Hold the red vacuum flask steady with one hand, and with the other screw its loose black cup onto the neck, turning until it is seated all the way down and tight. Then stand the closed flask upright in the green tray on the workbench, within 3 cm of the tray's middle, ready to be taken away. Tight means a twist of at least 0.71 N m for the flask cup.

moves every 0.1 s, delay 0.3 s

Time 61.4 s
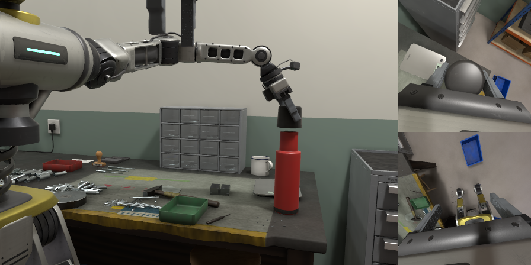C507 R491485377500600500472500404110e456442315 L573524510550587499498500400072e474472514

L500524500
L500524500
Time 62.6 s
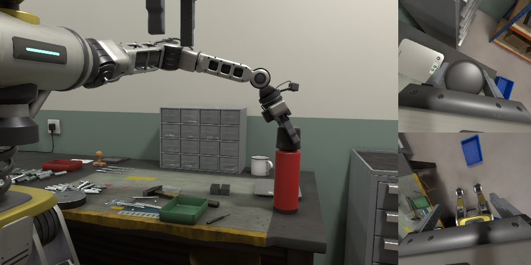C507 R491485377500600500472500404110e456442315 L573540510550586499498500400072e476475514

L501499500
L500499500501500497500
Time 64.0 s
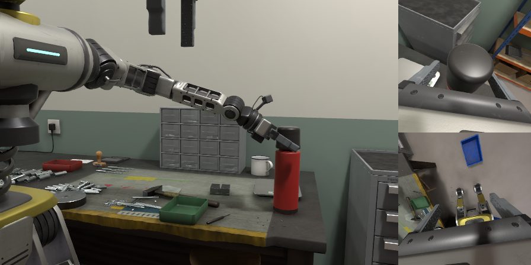C507 R491485377500600500472500404110e456442315 L572546510588547499498500400110e454502522

L503540499
L503530500
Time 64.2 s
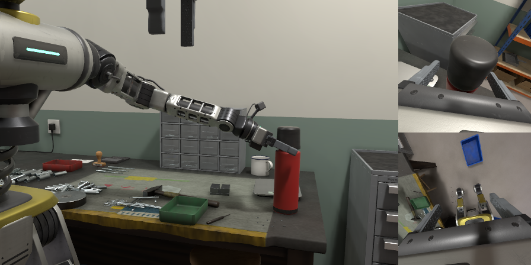C507 R491485377500600500472500404110e456442315 L572549510592539499499500400110e452509521

L502518500
L501509501
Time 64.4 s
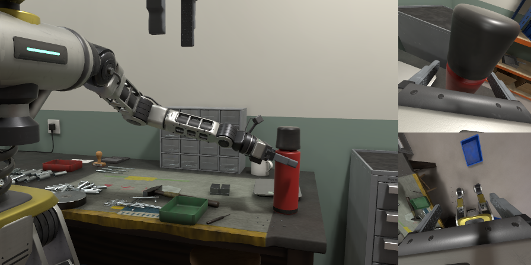C507 R491485377500600500472500404110e456442315 L573558510594534498498499400110e452520517

hold
hold
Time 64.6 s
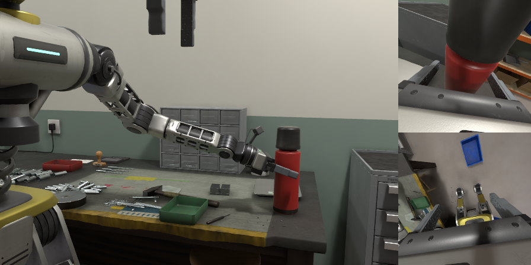C507 R491485377500600500472500404110e456442315 L574565510594534498498500400110e453525514

L499500500
hold
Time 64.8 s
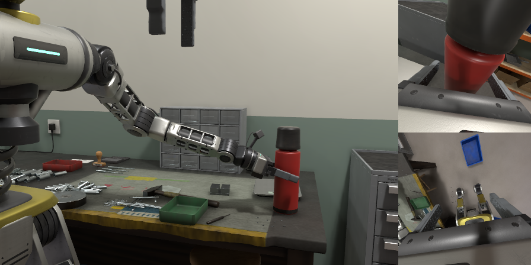C507 R491485377500600500472500404110e456442315 L574568510594534498498500400110e454526513

L500500500
hold
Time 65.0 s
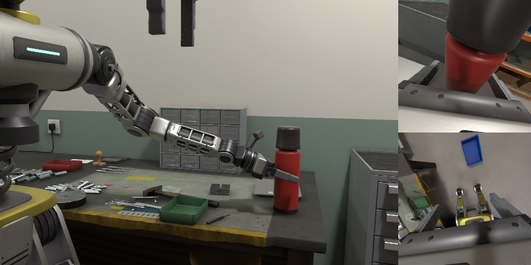C507 R491485377500600500472500404110e456442315 L574568510594534498498500400110e454526513

hold
L501500500
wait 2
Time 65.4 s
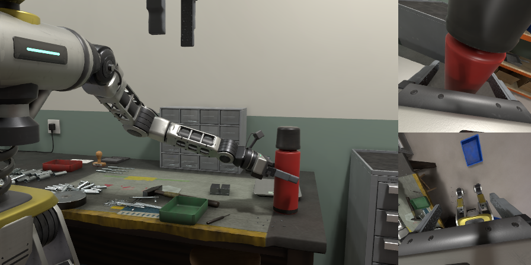C507 R491485377500600500472500404110e456442315 L574568510594534498498500400110e453527513

hold
R500500500500500500488 L500499500500500500460
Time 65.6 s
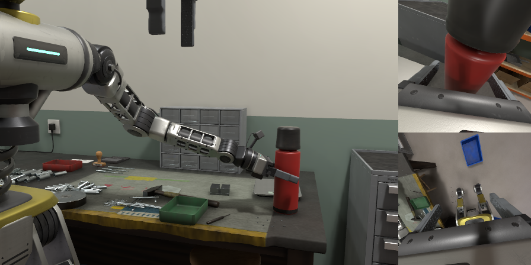C507 R491485377500600500472500404110e456442315 L574568510594534498498500400110e454526513

L500500500500500500460
L500500500500500500460
L500500500500500500460
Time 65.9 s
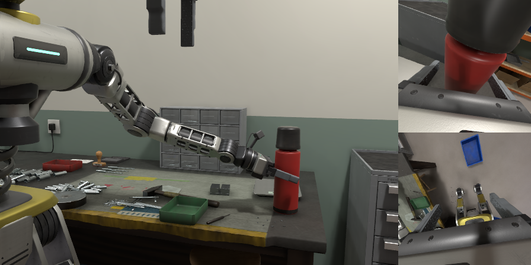C507 R491485377500600500472500404110e456442315 L574568510594534498498500400110e454526513

L500500500500500500490
L500500500500500500490
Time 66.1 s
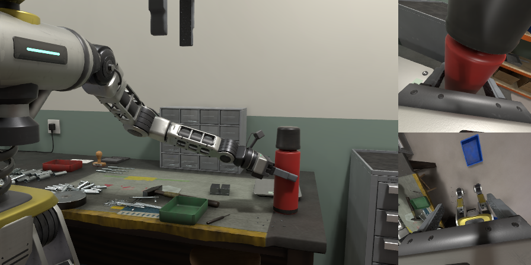C507 R491485377500600500472500404098e456442315 L574568510594534498498500400072e454526513

L500496500500500500490
L500488500
L500476500
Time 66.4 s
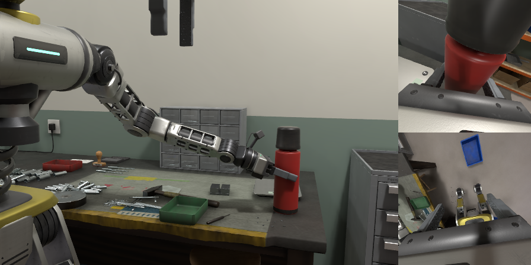C507 R491485377500600500472500404098e456442315 L574568510594534498498500400073e454526513

L500464497500501498500
L494466486500506499500
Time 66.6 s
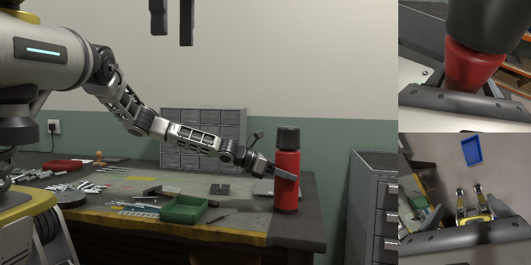C507 R491486377500600500472500404098e456442315 L574568510594535498498500400073e453525513

L485478470500512499500
L479488459500516499500
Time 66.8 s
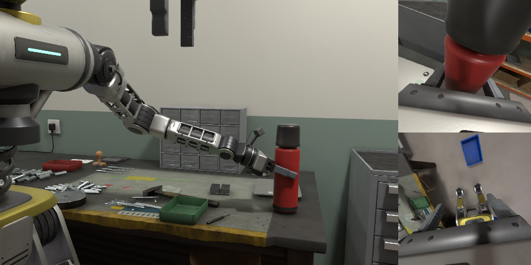C507 R491486377500600500472500404098e456442315 L574564510594535498498500400073e453523515

L476495454500517499500
L476496453500518499500
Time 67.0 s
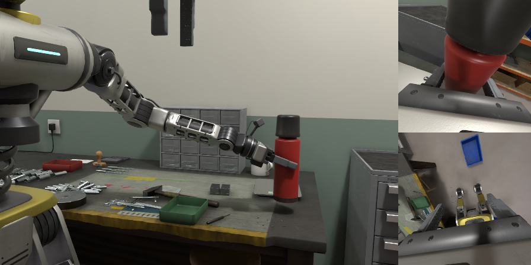C507 R491485377500600500472500404098e456442315 L573557508594535495494500400073e452518518

L475498453500518499500
L475497453500518499500
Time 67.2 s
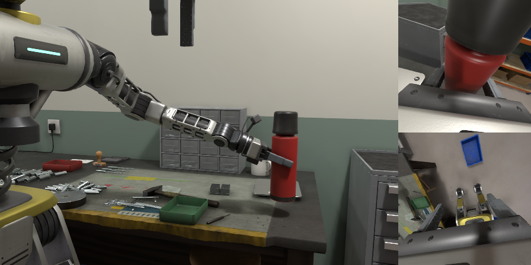C507 R491486377500600500472500404098e456442315 L568555499592535484483500402073e450513520

L475498454500518499500
R499500499500493500500 L475498454500518500500
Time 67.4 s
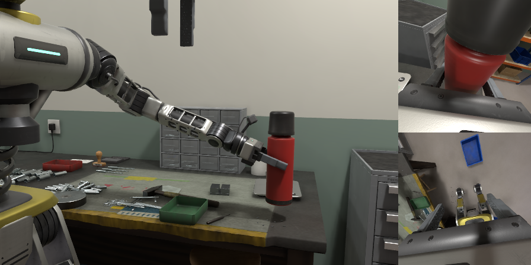C507 R491486377500600500472500404098e456442315 L563555489589535471470500405073e448510521

R499500500500479500500 L474498454500518500500
R500500500500470500500 L474498454500518499500
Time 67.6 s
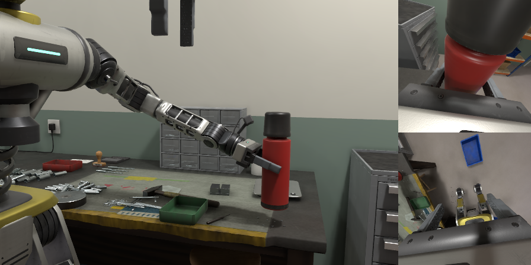C507 R491486377500600500472500404098e456442315 L557555478585535460457500410073e448507522

R500500500500468500500 L473498455499518499500
R503503505500473500500e507506504 L474498456499518500500
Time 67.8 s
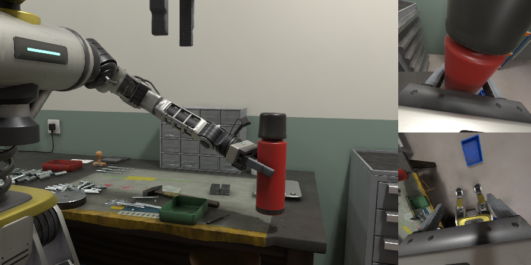C507 R491485377500600500480500402098e457443315 L550555466576535446442500418073e450502523

R509507514500482500500 L475498457500517500500
R514512523500488500500 L476498460500516500500e512503496
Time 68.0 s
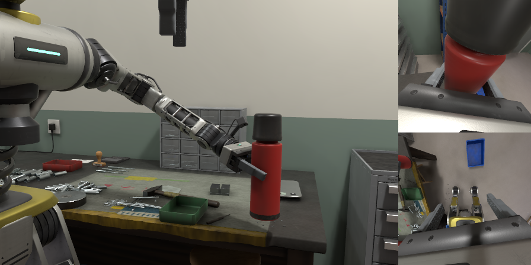C507 R491485377500600500504500400098e459446314 L544555455568535436431500427073e453500523

R520516531500487500500 L476499461500516500500e508513495
R523519536500485499500 L475499460499516500500
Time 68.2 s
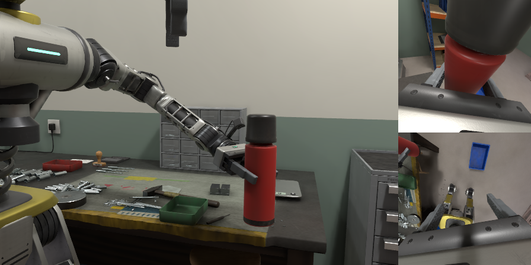C507 R492486378500600500520500402098e460446315 L540555448561534429424499435073e455499523

R524524538500483499500 L474498458499517499500
R524529537500482500500 L473499456500518500500
